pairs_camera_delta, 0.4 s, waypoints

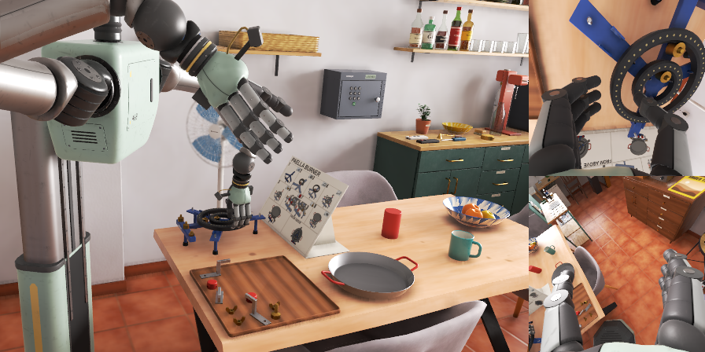R 23 -80 771, 76 62 20, -14 46 -87, 126, tips 0 -75 145, 23 74 147, 0 74 147, -23 74 147. L -109 157 1775, -17 87 47, -50 -49 72, 48, tips 0 34 145, 23 -31 146, 0 -31 147, -23 -31 147. Base. Camera 789, 6 -95 -29

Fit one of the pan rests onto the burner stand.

R: position x=+0 y=+0 z=+0 rotation rx=+0.0 ry=+0.0 rz=-0.1 | L: position x=+0 y=+0 z=+0 grip=+67 thumb thumb_x=+0 thumb_y=+36 thumb_z=+2 index index_x=+0 index_y=-60 index_z=-9 middle middle_x=+0 middle_y=-39 middle_z=+1 ring ring_x=+0 ring_y=-64 ring_z=-12 | base forward=+0 left=+0 turn_left=+0.0
